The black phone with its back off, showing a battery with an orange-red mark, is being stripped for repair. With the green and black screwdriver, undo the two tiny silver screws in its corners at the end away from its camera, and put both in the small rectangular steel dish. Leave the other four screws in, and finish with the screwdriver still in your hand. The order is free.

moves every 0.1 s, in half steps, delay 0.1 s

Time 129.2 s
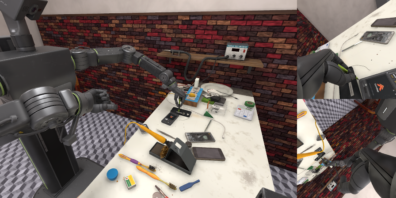C529 R474560350588524540454529584016t514520591i514559592m505537562r492534556l482533550e383553279 L548619449501599484404505527000t517471604i514454606m505462553r492466548l483468545e465550496

L493500499498384496500
L495500498500376496500
L495500496500372496500
L494500494500370496500e557514417
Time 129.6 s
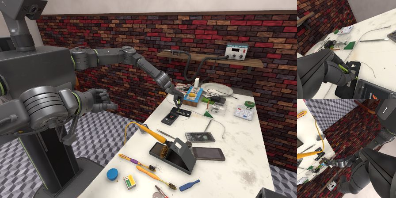C529 R474560350588524540454529584016t514520591i514559592m505537562r492534556l482533550e383553279 L547619449511598486406505465000t516471604i514455606m505462553r492466548l483468545e465552495

L492500493501374497500e560504404
L492502493503386501500e565468385
L493500495503410501500e556450393
L497494499504444500500e536454424
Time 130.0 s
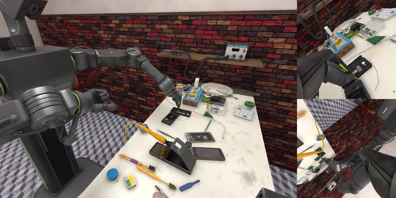C529 R474560350588524540454529584016t514520591i514559592m505537562r492534556l482533550e383553279 L546620448518598495449505414000t517471604i514455606m505462553r492466548l483468545e474552481

L499492503504480498500
L500490504502512499500
L498488505500548500500
L499490507501586502500e465488574
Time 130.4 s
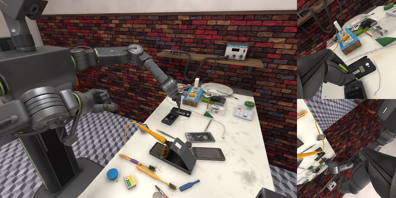C529 R474560350588524540454528584016t514520591i514559592m505537562r492534556l482533550e383553279 L547619448519598499459507409000t517471604i514454606m505462553r492466548l483468545e478546474

L500494504501618502500e449498598
L502498504500636500500
L504498503500638500500
L504498503499628498500
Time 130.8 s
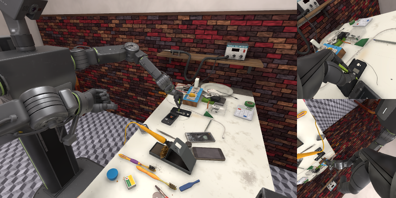C529 R474560350588524540454529584016t514520591i514559592m505537562r492534556l482533550e383553279 L547618448513599489413506451000t517471604i514454606m505462553r492466548l483468545e471545487

L504496503499618498500
L503496501498606496500
Re503498501 L505492502498594496500e494514506
Re503496501 L509490500497584495500e503530496
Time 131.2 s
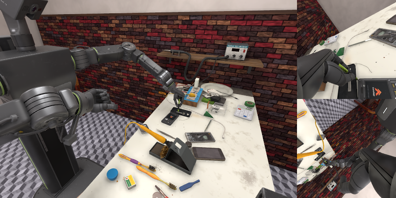C529 R474560350588524540454529584016t514520591i514559592m505537562r492534556l482533550e383553279 L547619448502599484401504515000t517471604i514454606m505462553r492466548l483468545e465546495

L508492498498584496500e509548486
L507494496499598498500e521558464
L503496494497608499500
L500498491496600497500
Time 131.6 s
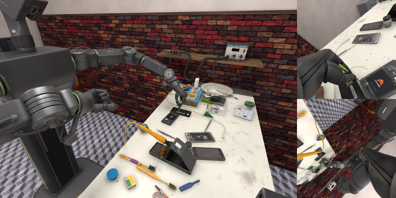C529 R474560350588524540454529584016t514520591i514559592m505537562r492534556l482533550e383552279 L549618449496599485416504554000t517471604i514454606m505462553r492466548l483468545e466552494

L498500492495580498500
L497502495496548497500
L496502497
L495504498
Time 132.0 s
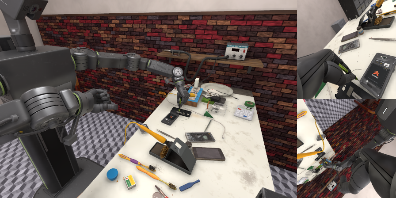C529 R474560350588524540454529584016t514520591i514559592m505537562r492534556l482533550e382552279 L549618448489598486452507588000t517471604i514454606m505462553r492466548l483468545e473559482

L496504500
L497504499
hold
hold
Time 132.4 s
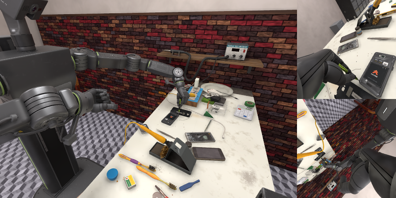C529 R474560350588524540454529584016t514520591i514559592m505537562r492534556l482533550e382552279 L549619448489599487454507588000t517471604i514455606m505462553r492466548l483468545e474560480

hold
L496500502500476500500
L495500503500450500500
L494500506500422500500
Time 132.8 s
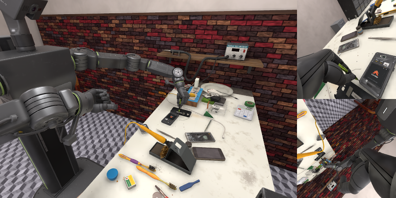C529 R474560350588524540454529584016t514520591i514559592m505537562r492534556l482533550e382552279 L549619448490599487449506586000t517471604i514455606m505462553r492466548l483468545e473560481

L491500505499406498500
L490500503499402498500e462454559
L491500500496406497500e475454538
L489500497496412497500e485466522
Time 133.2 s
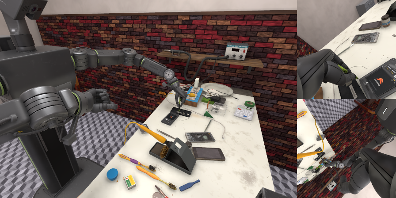C529 R474560350588524540454529584016t514520591i514559592m505537562r492534556l482533550e382552279 L549619449497599485413505550000t517471604i514454606m505462553r492466548l483468545e466554494

L489502497496410497500e489486513
L489502497496400497500e498502501
L493500499498390496500
L496500497500380496500
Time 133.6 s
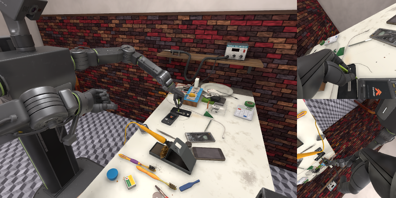C529 R474560350588524540454529584016t514520591i514559592m505537562r492534556l482533550e383552279 L547619449505599484400505500000t517471604i514455606m505462553r492466548l483468545e464550497

L495500496500374496500
L494500494500370496500
L492500493501374497500e557512408
L491502491502386499500e562478392
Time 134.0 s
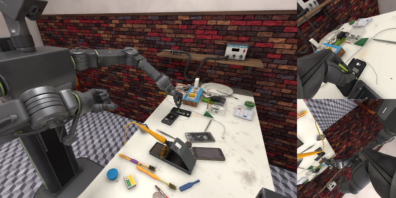C529 R474560350588524540454529584016t514520591i514559592m505537562r492534556l482533550e383552279 L547619448516598490424506436000t517471604i514455606m505462553r492466548l483468545e469552490

L492500493502408499500e557450392
L496496497504440498500e540452419
L501492502504474498500
L500490504503508501500
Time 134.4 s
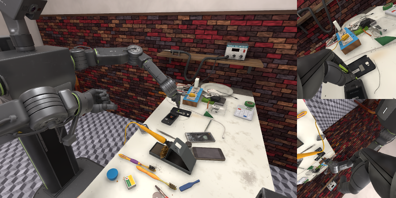C529 R474560350588524540454529584016t514520591i514559592m505537562r492534556l482533550e383552279 L546619448519598499462506408000t517471604i514454606m505462553r492466548l483468545e478548475

L501488506501540502500
L501490506500578500500e468486567
L503492505500612500500e451496595
L502496504500634500500e440504603
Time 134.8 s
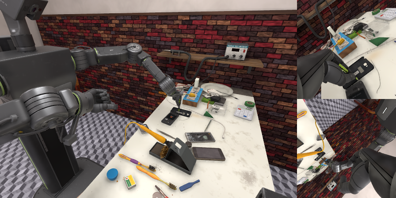C529 R474560350588524540454529584016t514520591i514559592m505537562r492534556l482533550e382552279 L547618448518598495441507420000t517471604i514454606m505462553r492466548l483468545e476545478

L502498504500638500500
L504498503499630498500
L503496501499620498500
L503494501498608496500
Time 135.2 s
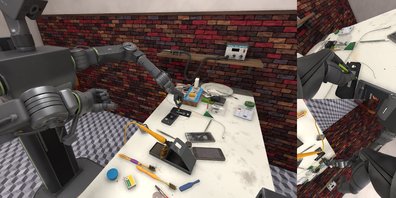C529 R474560350588524540454529584016t514520591i514559592m505537562r492534556l482533550e382552279 L547619448508599485402505481000t517471604i514454606m505462553r492466548l483468545e467546493

Re503498501 L504492500498596496500e493512508
Re500498500 L507492501498586496500e501528497
L509494500498584496500e509542486
Re503508501 L508494498499594498500e523560467
